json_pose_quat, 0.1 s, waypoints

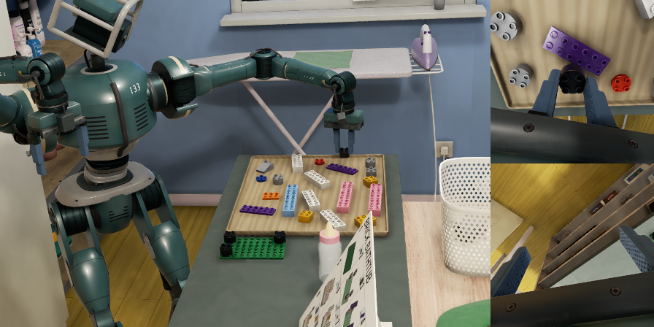R 433 -250 326, 1 0 -100, -35 94 -1, 110. L 309 632 69, 0 0 -100, -82 -57 0, 30. Base. Camera 1961 -648 945, -80 45 -40, 52 85 -7
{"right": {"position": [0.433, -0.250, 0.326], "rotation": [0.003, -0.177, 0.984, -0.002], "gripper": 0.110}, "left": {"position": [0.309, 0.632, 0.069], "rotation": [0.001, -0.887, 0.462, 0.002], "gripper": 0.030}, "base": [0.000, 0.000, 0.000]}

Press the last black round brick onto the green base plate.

{"right": {"position": [0.433, -0.250, 0.325], "rotation": [0.004, -0.174, 0.985, -0.002]}, "left": {"position": [0.346, 0.577, 0.069], "rotation": [0.001, -0.886, 0.464, -0.003], "gripper": 0.018}}
